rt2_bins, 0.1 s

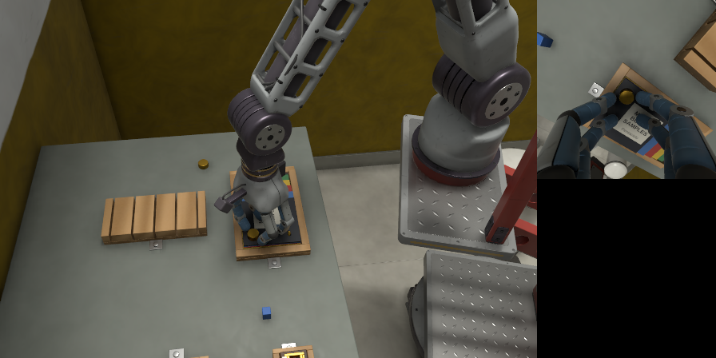R 638 265 904, 0 1 -100, 81 -58 -1, 26, tips 18 -21 146, 18 21 147, -18 21 147, -18 -21 146. Base. Camera 518 815 1660, 13 -66 -74, -98 -19 0

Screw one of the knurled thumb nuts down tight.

0 131 127 128 128 127 173 202 128 128 128 128 128 128 128 128 128 128 128 128 128 128 128
